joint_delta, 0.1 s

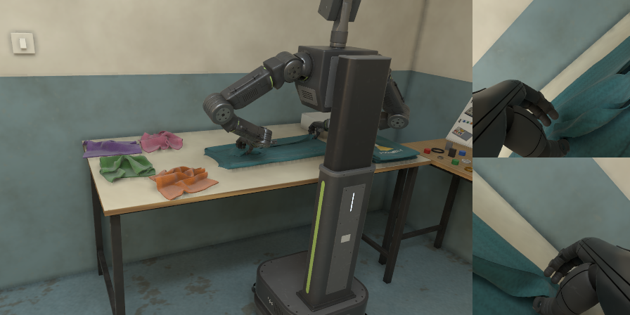R joints -12 45 -28 111 -31 -35 73, 452 -256 32, 46 -1 -89, 89 3 46, 27, tips 13 19 104, 18 59 105, 3 59 105, -11 58 103, -23 60 92. L joints 12 64 -84 126 -51 -71 112, 331 224 40, 46 0 -89, -89 -4 -46, 27, tips 13 -19 104, 18 -59 105, 3 -59 105, -10 -59 102, -23 -60 92. Torso joints 782. Base. Camera -1191 1063 658, 83 -43 -36, -44 -90 6

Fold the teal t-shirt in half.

R501502498501504498498499t500501500i500499500m500500499r500500500l500500500 L501501500501502501499499t500500500i500500500m500500500r500500500l500500500
